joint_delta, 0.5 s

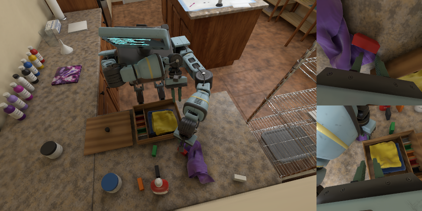R joints 147 -7 -85 89 83 -99 94, 466 116 1096, 56 -5 -82, -1 -100 5, 22. L joints 128 11 -99 51 101 -89 -4, 656 112 929, 0 0 -100, -69 -72 0, 34. Torso joints 362. Base. Camera 949 -45 1763, -57 7 -82, 19 98 -5

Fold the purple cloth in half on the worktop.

R500500500499500500499500 L492501499501496506500500 B500500500
